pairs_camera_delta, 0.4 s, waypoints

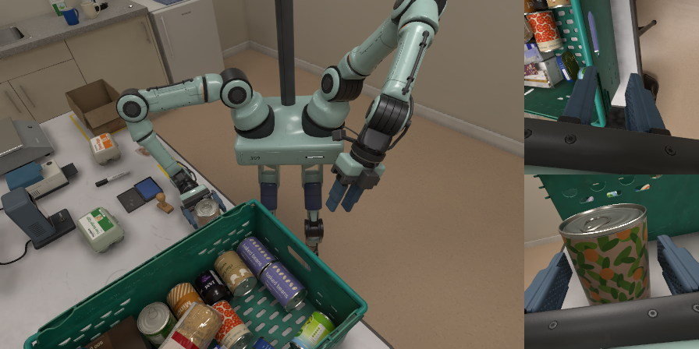R -169 133 1016, 56 54 -63, -82 45 -36, 94. L 177 68 726, -28 81 51, 91 6 42, 33. Camera 842, -9 -72 -69

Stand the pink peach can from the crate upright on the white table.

R: position x=-14 y=-25 z=+1 rotation rx=+0.1 ry=+0.0 rz=+0.0 | L: position x=+0 y=+0 z=+0
